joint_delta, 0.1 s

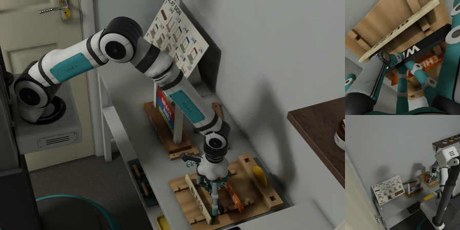R joints 32 45 94 1 41 -36, 546 -305 74, 1 0 -100, 100 6 1, 4, tips 0 -9 146, 106 -34 135, 6 8 146, -6 8 146, -106 -34 135. Torso joints 667. Base. Camera 55 -1212 1360, 26 68 -69, 95 -32 4

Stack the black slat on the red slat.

R493433569522475489496t500516489i494502504m491488491r509489491l506502504 B500500500
